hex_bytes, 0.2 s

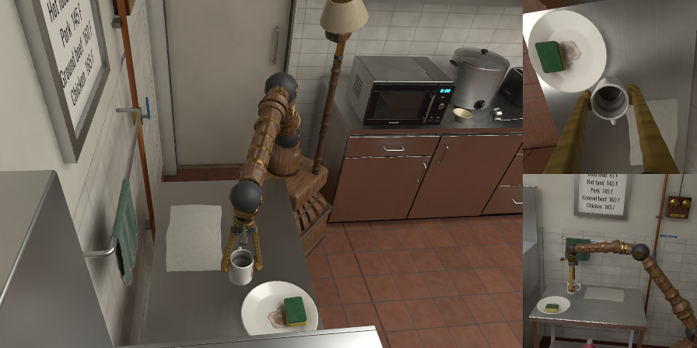R 11 1121 876, 0 100 1, -99 0 -12, 89. Camera 1273, 4 63 77, 100 -7 0

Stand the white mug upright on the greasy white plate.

A1964C81C8008008007F5
